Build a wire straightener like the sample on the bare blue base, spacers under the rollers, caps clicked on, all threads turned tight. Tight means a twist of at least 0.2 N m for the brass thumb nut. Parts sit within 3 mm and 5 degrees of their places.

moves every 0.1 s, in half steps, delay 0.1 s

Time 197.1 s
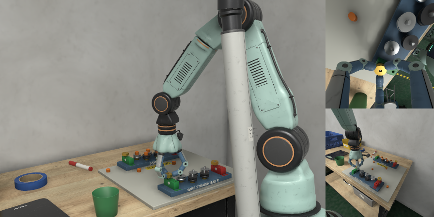C511 R502609532500600500547500412025t500482633i518510633m481511633e554483504

R500500500500576500500t500503497i490495495m510494495
R500500500500594500500t500507494i484493491m514492492
R498500500500600500500t500508494i484494490m513492491
R498500502500606500500
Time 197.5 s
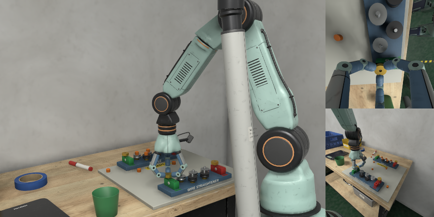C511 R502610532500600500490500401021t500483631i518508632m483510632e554484504

R498500502500604500500
R498498502500602500500t500507496m512492492
R498498502500604500500i484496491
R496500501500606500500
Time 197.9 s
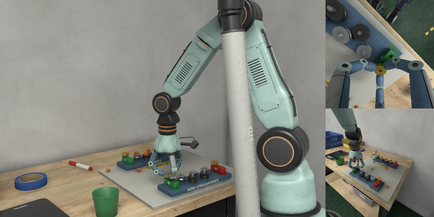C511 R502610532500600500423500436021t500483631i518507632m484510632e554483504

R496500501500604500500
R495500503500606500500
R495500503500604500500
R495500503500604500500
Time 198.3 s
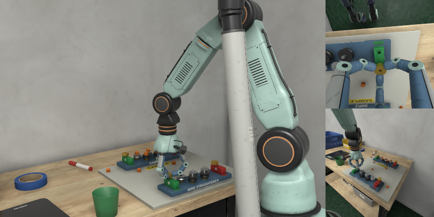C511 R502610532500600500400500509021t500483631i518507632m484509632e554483504

R495500503500606500500
R497500504500604500500
R497500505500604500500i483497491
R497500505500604500500
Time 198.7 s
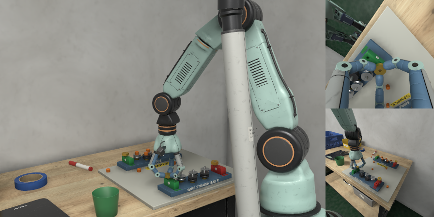C511 R502610532500600500436500577021t500482632i518507632m483509632e554483504

R497500505500606500500
R499500504500604500500
R499500504500604500500
R499500504500604500500
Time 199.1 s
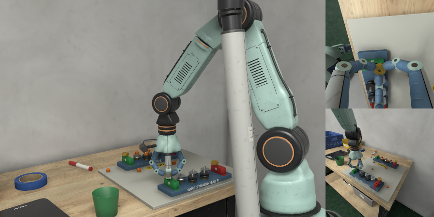C511 R502610532500600499509501600021t500482632i517507632m483508632e554484504

R499500504500604500500
R499500504500604500500i485497491m514495491
R499500504500604498500
R499500504500604498500
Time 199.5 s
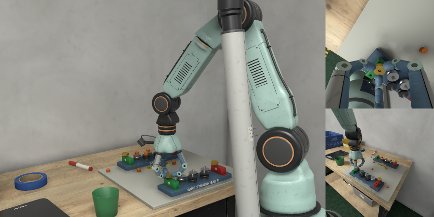C511 R501610532500600499577501564021t500482632i516508632m482508632e554484504

R500500502502604500500
R502500502502602500500
R502500502500584500500
R500500502500562500500
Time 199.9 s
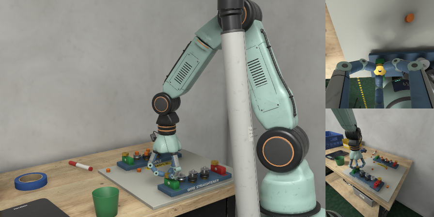C511 R501610532500600500600500494021t500482632i516508632m482509632e554484504

R500500502500534500500
R500500502500512500500
hold
Rm516494490
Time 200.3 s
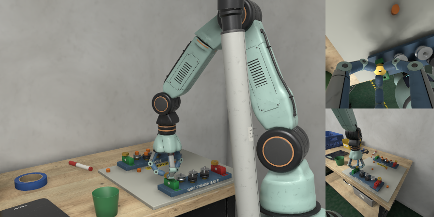C511 R501610532500600499596500472021t500483632i516509632m482509632e553484504

Rt500505497i489497494m512495493
Rt500502499i496499498m505498498
R500500500500496500500t500499500i501500500m499500500
R500500500500490500500t500497500i503502500m497502500
R502500500500484500500t500495500i504502500m496502500
R502500500500468500500
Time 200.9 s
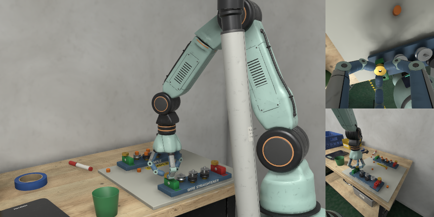C511 R501610532500600499597500477026t500481632i518509633m480510633e553484504

R500500500500448500500i502502500m499501500
R500500500500426500500t500498500m501500500
R500500500500408500500m501500500
R500500500500398502500t500499501
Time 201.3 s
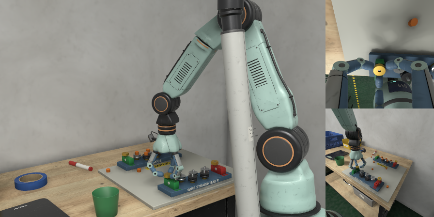C511 R502610532500600500598500522031t500477632i521511633m478511633e553484504

R500500500500398502500m501501500
R500500500500396500500
R500500500500396500500
R500500500500398500500
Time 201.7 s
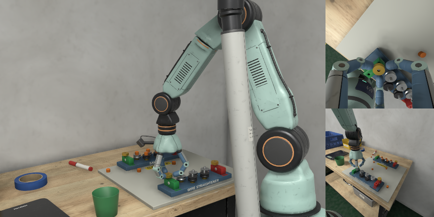C511 R502610532500600500554500584032t500476633i521512633m479512633e554484504

R500500500500398500500
R500500500500398502500
R500500500500398502500
R500500500500396500500
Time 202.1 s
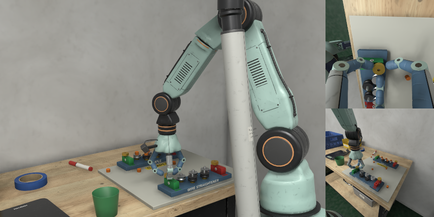C511 R502610532499600500480500598032t500476633i521512633m479512633e554484504

R500500500500398500500
R500500500500396500500
R500500500500396500500
R500500500500398500500
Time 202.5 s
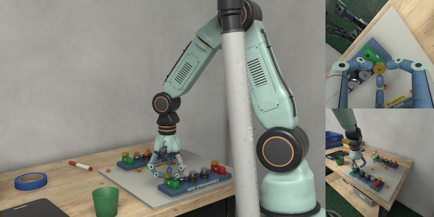C511 R502610532500600500417500556032t500476633i521512633m479512633e554483504

R500500500500396500500
R500500500500398500500
R500500500500396500500
R500500500500396500500
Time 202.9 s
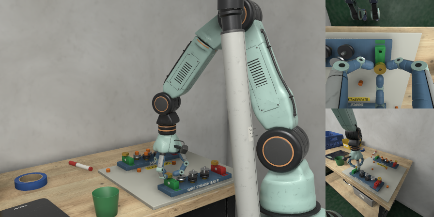C511 R502610532500600500402500482032t500476633i521512633m479512633e554484504

R500500500500398500500
R500500500500398500500
R500500500500396500500
R500500500500398500500
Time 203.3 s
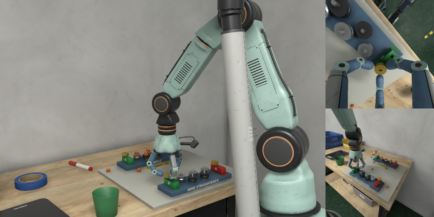C511 R502610532500600500442500419032t500476633i521512633m479512633e554484504

R500500500500396500500
R500500500500396502500
R500500500500400502500
R500500500500416500500
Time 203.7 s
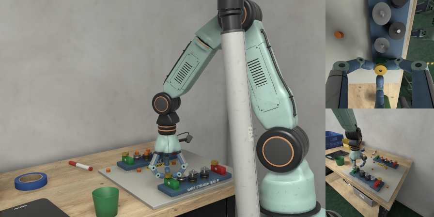C511 R502610532499600500515500401032t500476633i521512633m479512633e554484504

R500500500500436500500t500505500i495498500m504497500
R500500500500466500500
Ri495498500m504497500
Rt500504500i498499500m500500499
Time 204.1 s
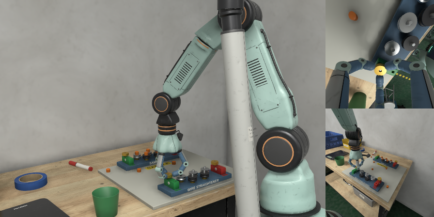C511 R502610532500600500551500414025t500481633i517510633m481510633e554484504

R500500500500508500500i500500499m500500499
R500500500500526500500t500500499i497498498m503498498
R500500500500550500500t500503496i491495494m509495495
R500500500500576500500t500507494i486493491m514492491
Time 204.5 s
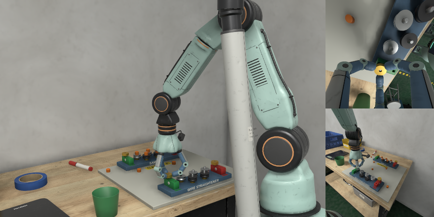C511 R502610532500600500539500408024t500482633i517510633m482511633e554483504

R500500500500594500500t500508495i485493491m514492491
R498500502500602500500i486493491
R498500502500604500500
R498500502500604500500
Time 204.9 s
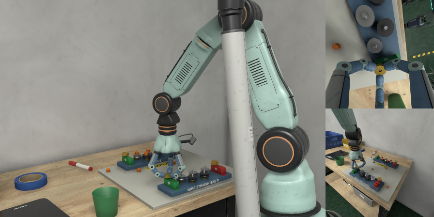C511 R502610532499600500470500405021t500482631i517509632m483510632e554483504

R498500502500604500500
R498500502500602500500
R498500502500604500500
R497500504500604500500
